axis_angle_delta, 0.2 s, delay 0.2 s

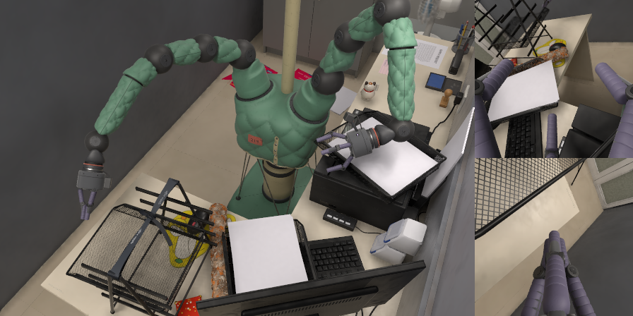R 850 -315 867, 74 23 -63, 63 7 77, 2. L 386 293 1012, 55 -77 -32, -80 -60 7, 102. Camera 1233 501 1948, -57 -35 -75, -48 88 -4

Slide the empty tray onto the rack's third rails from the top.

right position: 2.5 4.3 -1.6; rotation: 0.09 -0.99 -0.08 8.9; gripper: 0.0
left position: 0.0 0.0 0.0
